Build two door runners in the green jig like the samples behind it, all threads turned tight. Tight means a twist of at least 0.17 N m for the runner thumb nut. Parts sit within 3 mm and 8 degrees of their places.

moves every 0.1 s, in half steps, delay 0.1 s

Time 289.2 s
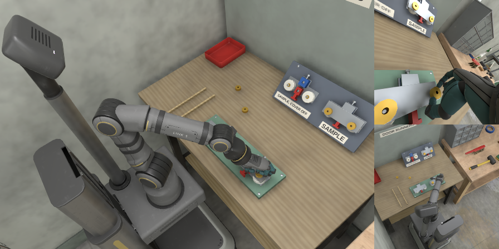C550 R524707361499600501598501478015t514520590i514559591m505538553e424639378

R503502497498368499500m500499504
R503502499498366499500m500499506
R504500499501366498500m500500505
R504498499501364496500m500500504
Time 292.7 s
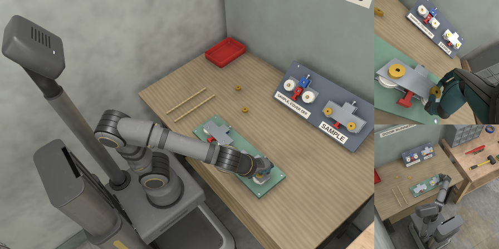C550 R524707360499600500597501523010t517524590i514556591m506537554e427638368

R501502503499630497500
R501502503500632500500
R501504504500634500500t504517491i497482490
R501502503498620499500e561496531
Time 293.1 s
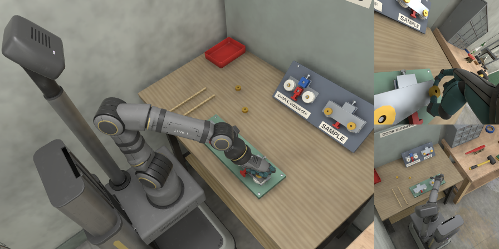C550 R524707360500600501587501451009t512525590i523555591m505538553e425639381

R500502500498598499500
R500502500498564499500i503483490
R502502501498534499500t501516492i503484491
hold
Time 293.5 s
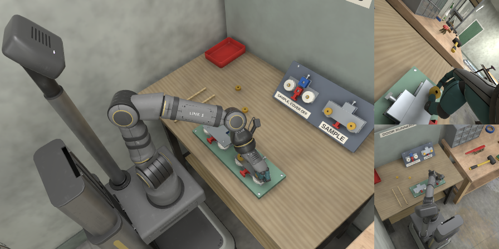C550 R524707360501600500545500411010t518524590i515556592m505538553e434639384

R502502501499504502500
hold
hold
hold
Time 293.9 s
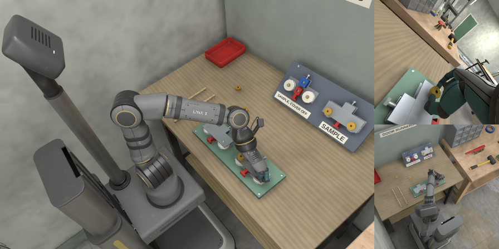C550 R524707360501600500540500408010t518524590i514556591m505538553e435639383

R500500500501498503500t500510496i502489495
R503500499501490503500t500502499i500498499
R503500499501460503500t500499500i500501500
R502498501500426500500t500498500i500502500
R500498500500394500500t500497500i500503500
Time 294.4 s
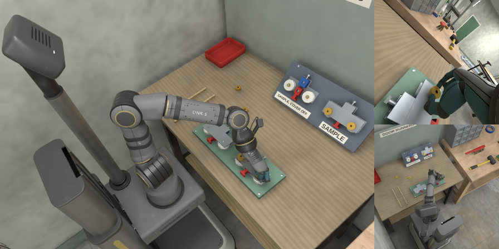C550 R524707360500600500546501411011t518523590i514556591m505538553e434639384

R500496500501376498500t499498500
R503496499501370498500
R503498497499370497500
R503500497498372499500
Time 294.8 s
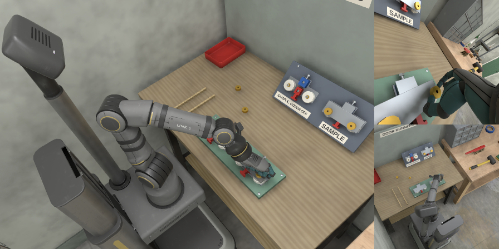C550 R524707361499600501590501456015t518521590i514559591m505538553e425639380

R503502497498370499500t499499500m500499504
R503502497498368499500t498499500m500500505
R503500499501364498500m500500505
R504500499501362496500t498500500m500500504
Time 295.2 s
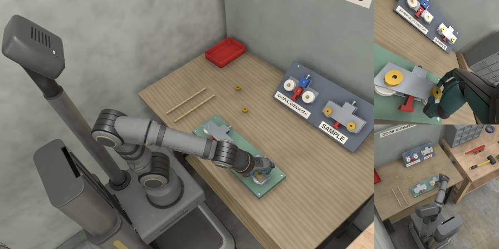C550 R524707361498600500596502528015t517520590i514559591m506537556e427638367

R504498499501360496500m500499504
R504498499501360496500
R502498501501360498500m500500502
R501500503501360498500e628534517
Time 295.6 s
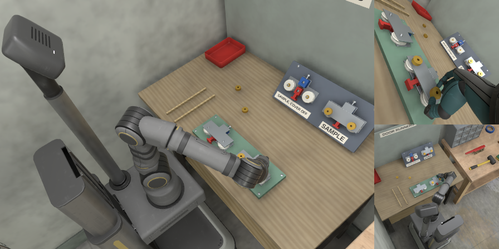C550 R524707360500600499548501588015t515520590i514559591m505536561e446638367

R499502502502362501500
R500502500502376501500
R500500500501398503500
R499500502501432503500
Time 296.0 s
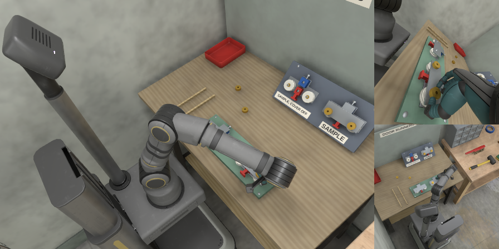C550 R524707361501600499472501596015t515520590i514559591m505537562e466643370

hold
hold
hold
hold
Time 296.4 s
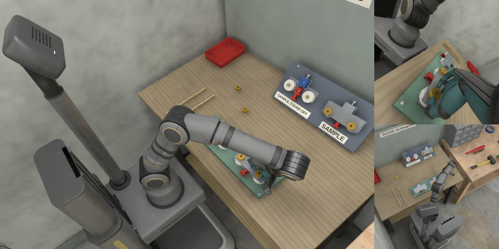C550 R524707361500600500445500584015t515520590i514559591m505537562e471646370

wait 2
Rt500503500i500496500
Rt500505500i500495500
Ri500495500
Rt499500500i500499500
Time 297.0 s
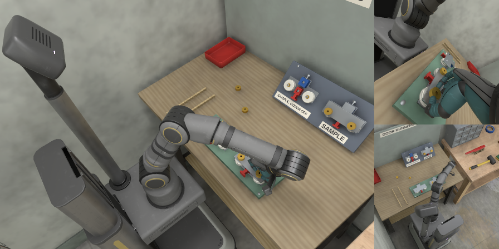C550 R524707361500600500446500584011t515522590i514556591m505537562e471646370

Rt501509496i502491495m500500499
Rt502518492i504483490m500500497
R500498500500502500500t503523489i505480487
R500498500500510500500t502522489m500500497
R500500500500526500500t503523488i505479487m500500497
R502500501500554500500t502521489i504480488
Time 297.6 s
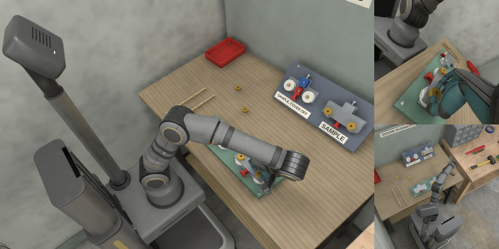C550 R524707361500600500448500585009t514523590i514555591m506537558e470646370

R502502501500584500500t502520490i504481489m500500497
R502504501500614500500t502518491i503482490
R500504500500634500500t502517492i503484491m500500498
R501504498500646500500t502515492i502485492m500500498
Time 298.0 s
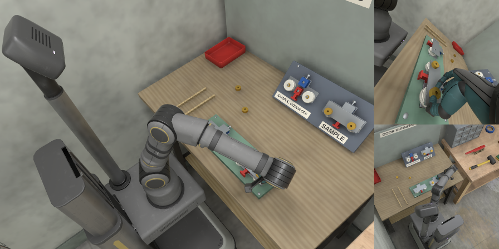C550 R524707361500600499494501600009t514524591i516555592m506537555e463642369

R501504498500652500500t502515493i502486493
R501504498502652501500t502514493i502486493m500501498
R498504499502650501500
R498504499501644498500
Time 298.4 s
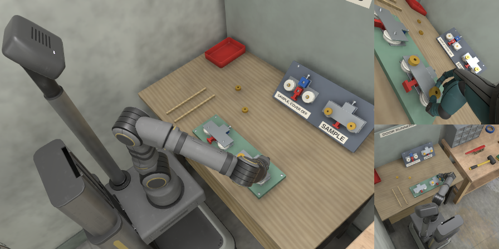C550 R524707360499600499572501570010t514524590i517555591m506537553e441638366

R500504500499638497500
R500502500499634497500t502516493i502485493
R500502500499630497500
R500502500498630499500
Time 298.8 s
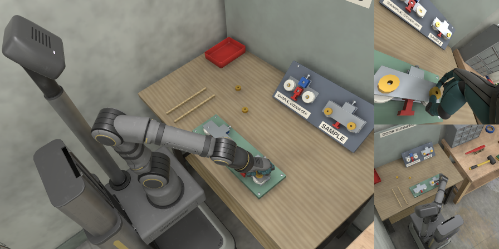C550 R524707360499600500600501498010t515524590i515555591m506538552e425639369

R500504500498632499500
R500504500497638501500
R500504500498644499500t501514493i502485493e578492524
R500506500498650499500
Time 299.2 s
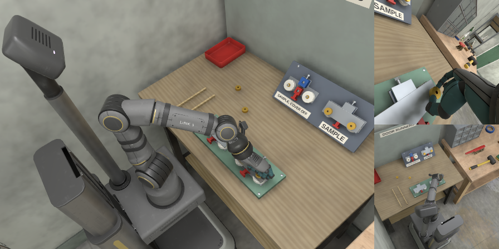C550 R524707360499600501571502430010t515524590i515555591m506538552e427639381

R499504502498652499500
R500504500498644499500
R500502500498620499500
R500502500497586501500
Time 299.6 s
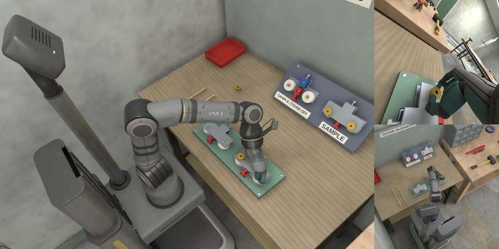C550 R524707361500600501496501400010t516524590i514555591m506538552e446638373

R500504500497550501500
hold
hold
hold
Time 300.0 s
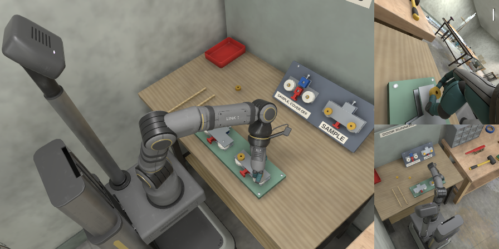C550 R524707360500600500467500406010t516524590i514555592m506538552e458641363

hold
R500502500502498501500t500509496i501491496
R500500500502490501500t500502500i500498500
R500500500500460500500t500499500i500501500
R500498500499426502500t500498500i500502500
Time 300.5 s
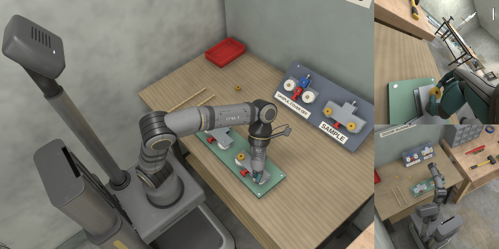C550 R524707360501600500468501405010t516524590i514555592m506538552e457641363

R500500500499388502500t500497500i500502500
R500500500499366502500t499497501i499502500
R503498499500352500500t499498500
R503494499499348497500i500501500
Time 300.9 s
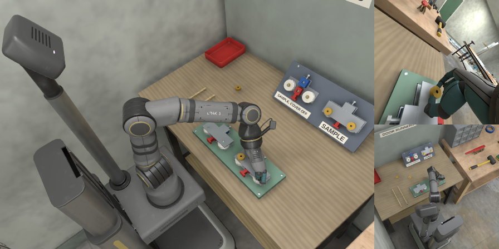C550 R524708361499600501520501402014t516521590i514558592m506538552e442638377

R505492498499352496500
R504494499499358496500
R505496498499364496500
R503498497499368497500m500499503
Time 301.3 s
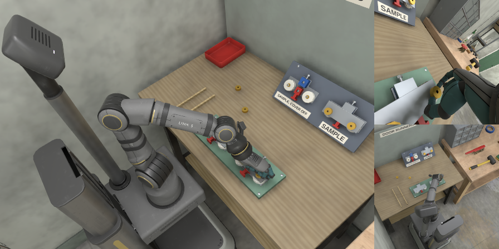C550 R524707361498600501586502450016t515520590i514559592m506538552e426639381

R504502495499368497500m500499506
R503502497498364499500t499500500m500499507
R505502498499358497500m500500505
R504500499501352498500m500500504
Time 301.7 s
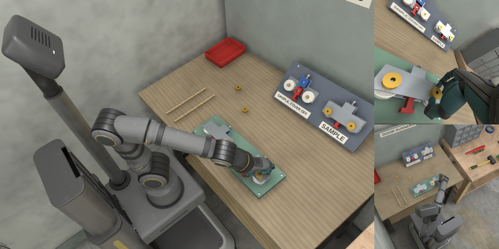C550 R524707361498600500597502523015t515520590i514559592m506537558e426638367

R504498499501348496500
R504496501501346496500
R504498501501344496500
R501500503503344499500m500500501e640538519
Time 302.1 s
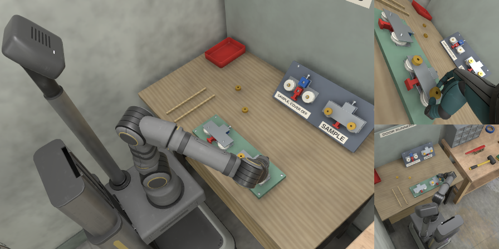C550 R524707360499600499547501588015t514520590i514559592m506537562e447638367

R499502502502352501500
R497502501501378503500
R498500499501410503500
R500500500501448503500
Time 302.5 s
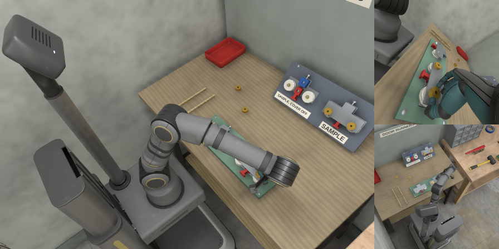C550 R524707361501600499466501594015t514520590i514559592m506537562e467644370

R500500500
hold
hold
hold
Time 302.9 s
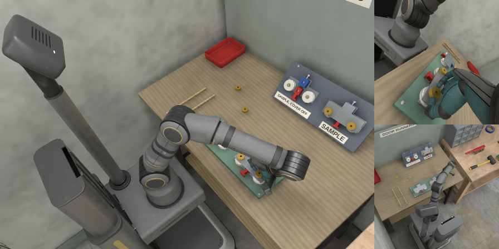C550 R524707361500600500445500584015t514520590i514559592m506537562e471646371

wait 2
Rt500504500i500496499
Rt501505500i501495499
Ri501495500
Rt500500499i500499500
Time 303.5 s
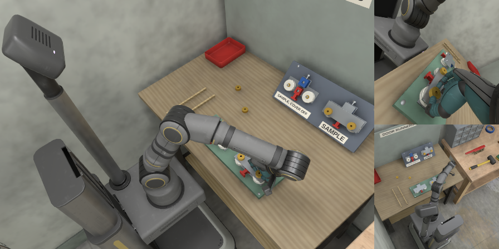C550 R524707361500600500446500584011t515522591i515556592m506537562e471646371

Rt501509496i502490495m500500498
Rt502518491i504483489m500500497
R500498500500502500500t502523488i504480486
R500498500501510498500i505480487m500500497
R500498500500526500500t503523488i505479487
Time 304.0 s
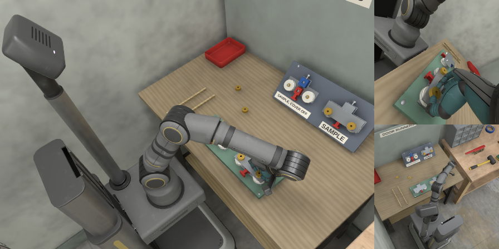C550 R524707361500600500446500584010t514523590i515555591m506537560e471646370

R500500500500554500500m500500497
R502502501500584500500t504521489i504480488
R502504501500612500500t504519490i504481489m500500497
R502504501500632500500t503518491i503483490
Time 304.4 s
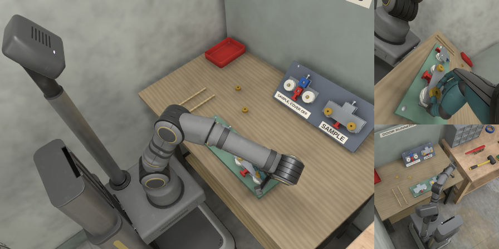C550 R524707360501600499469501595009t513524591i515555591m506537557e466644370

R500504500502644501500t503516492i503484492m500500498
R500504500502650501500i501485492m500501498
R498504499502650501500t504515493i498486493
R497504501500648500500
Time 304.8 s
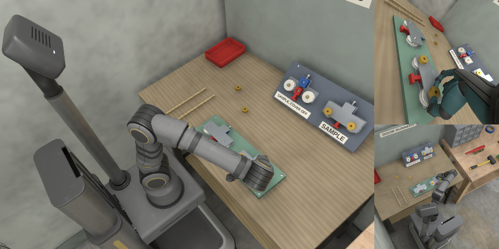C550 R525707360500600499544501590009t512524590i520554591m506537554e448638368

R500504500501642498500
R500504500501636498500t504515493
R500502500499630497500
R499502502499626497500
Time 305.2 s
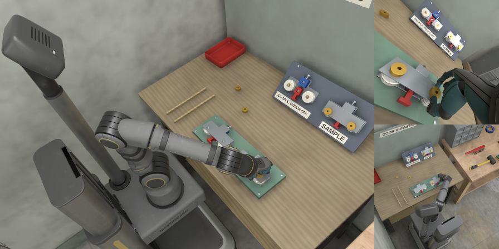C550 R524707360499600500596501528009t513524590i517555591m506538553e427638366

R499502502499628497500
R499504502498630499500
R499504502500636500500
R501504503497642501500
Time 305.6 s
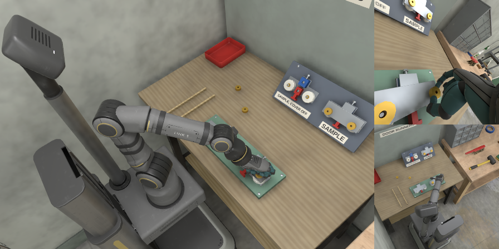C550 R524707360499600501590501457009t513524590i517555591m506538553e425639379

R501504503497648501500t505514494i500486493
R501504503498650499500
R502504501498640499500
R502502501498618499500t504515493i502485493
